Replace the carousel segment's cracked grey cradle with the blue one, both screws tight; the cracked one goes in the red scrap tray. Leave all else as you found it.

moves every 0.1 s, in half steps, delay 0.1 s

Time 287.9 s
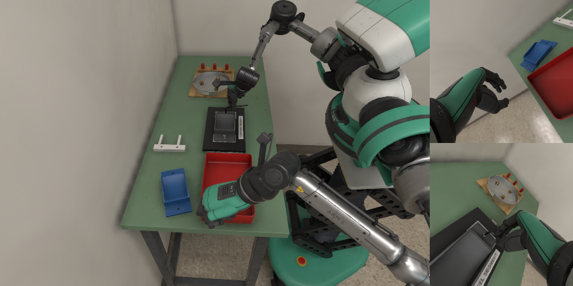C544 R520657460499600502480498598000t515539624i523554625m506554626r490543556l478541551e568586504 L505631322500600500600500493021t515471624i524435625m506436625r490460566l478461560e596603270

hold
R500498500500498500500
hold
hold
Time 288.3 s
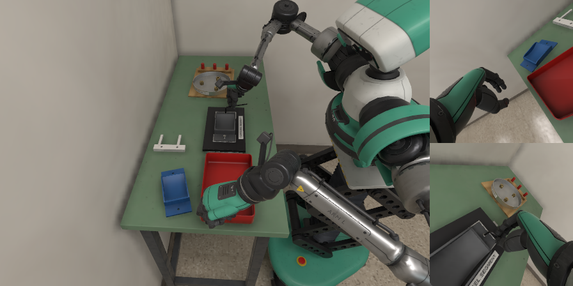C544 R520657461499600502472498596000t515539624i523554625m506554626r490543556l478541551e569586506 L506631322500600500600500493021t515471624i524435625m506436625r490460566l478461560e596603270

R500500504501482502500
R496500511501460502500e534500528
R493498517498436501500e559506545
R487498520498416501500e583518557
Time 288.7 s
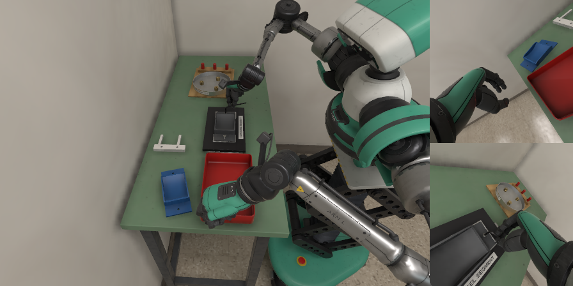C544 R520657462498600502459497591000t515539624i523554625m506554626r490543556l478541551e573586509 L505631322500600500600500493021t515471624i524435625m506436625r490460566l478461560e596603270

R485498519499408503500
R482498513499406503500
R480498510501406502500
R478498509501408502500
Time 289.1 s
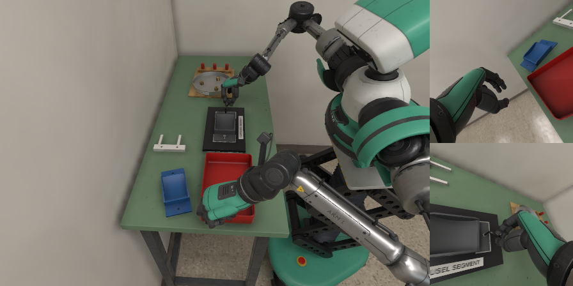C544 R517657465498600499412499547000t515539624i523554625m506554626r490543556l478541551e592593521 L506631322500600500600500493021t515471624i524435625m506436625r490460566l478461560e596603270

R478498504499410503500
R478498500496410502500
R479498497496414502500
R479498494498418501500t500515494i498490496
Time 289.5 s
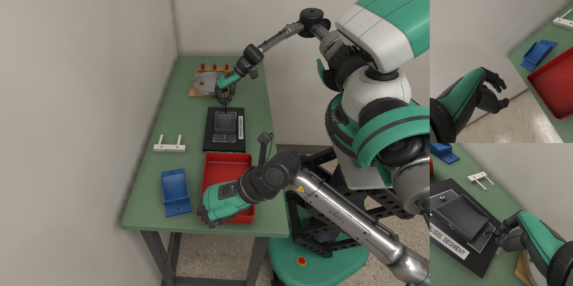C544 R512657466500600498404499473000t515539624i523554626m506553625r490543556l478541551e603599525 L506631322500600500600500493021t515471624i524435625m506436625r490460566l478461560e596603270

R480498490498418501500
R481498485498416501500
R485498483498414501500
R488496479498410501500
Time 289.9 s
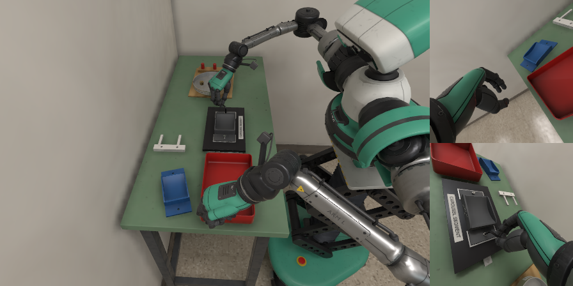C544 R508657464501600498431499428000t515539624i523554625m506553625r490543556l478541551e596598523 L506631322500600500600500493021t515471624i524435625m506436625r490460566l478461560e596603270

R490496474498408501500
R493498472497406499500
R500498473499406498500
R505498473500406500500e419500444
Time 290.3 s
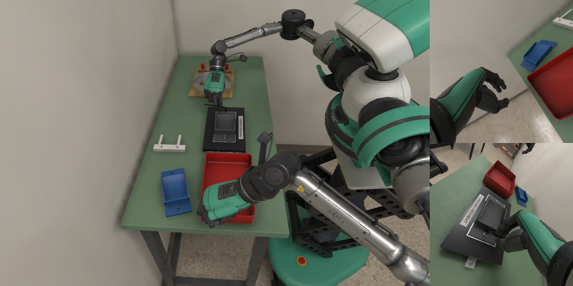C544 R506657460502600498492498400000t515538624i523554625m506553625r490543556l478541551e580598516 L506631322500600500600500493021t515471624i524435625m506436625r490460566l478461560e596603270

R507500474500406500500e426496438
R513500476500408500500e432498437
R516498479502408499500e441496438
R518500482502406499500e451492439
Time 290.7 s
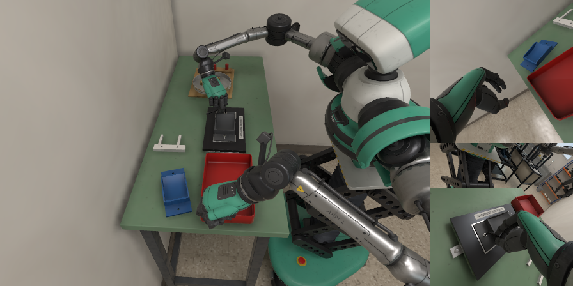C544 R507657454503600499558497418000t514538624i523553625m506553625r490543556l478541551e564598504 L505631322500600500600500493021t515471624i524435625m506435625r490460566l478461560e596603270

R518500487502416499500e462490449
R516500492503434501500e477490467
R513498494501456502500
R505498497500480500500
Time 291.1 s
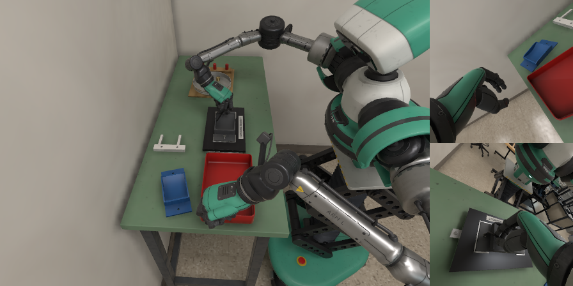C544 R511657452503600501594498466000t514538624i523553625m506553625r490543556l478541551e556596494 L505631322500600500600500493021t515471624i524435625m506436625r490460566l478461560e596604270

hold
hold
hold
hold
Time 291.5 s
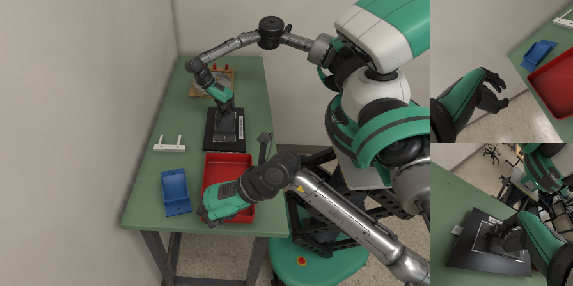C544 R511657451503600502597498474000t514538624i523553625m506553625r490543556l478541551e556596493 L506631322500600500600500493021t515471624i524435625m506436625r490460566l478461560e596603270

hold
R502494499
R502490499
R500488500
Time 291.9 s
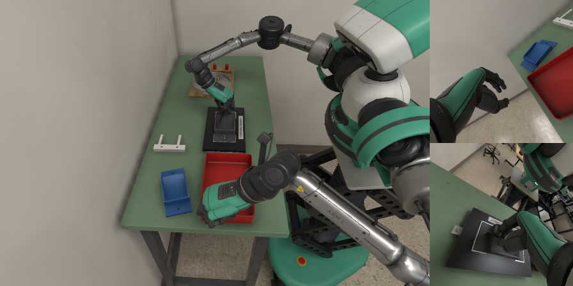C544 R512656451503600501597498474000t514538624i523553625m506553625r490543556l478541551e556596493 L506631322500600500600500493021t515471624i524435625m506436625r490460566l478461560e596603270

R498488501500504500500
R495488503500522500500
R491490504500546500500
R487494511499576498500e527500538
